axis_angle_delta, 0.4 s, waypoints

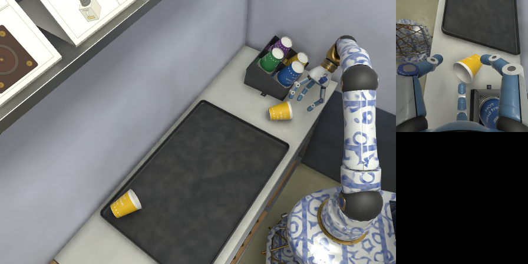R 200 -444 118, 50 49 -71, 71 -70 1, 80, tips 0 -49 147, 41 24 147, -41 24 147. Base. Camera 399 397 1111, 15 -54 -83, -98 -16 -7

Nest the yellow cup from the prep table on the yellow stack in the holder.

position: 6.7 0.3 0.9; rotation: -0.31 0.93 0.19 31.9; gripper: 8.3; thumb: 0.0 0.0 0.0; index: 0.2 0.1 0.0; middle: -0.2 0.1 0.0
base: 0.0 0.0 0.0
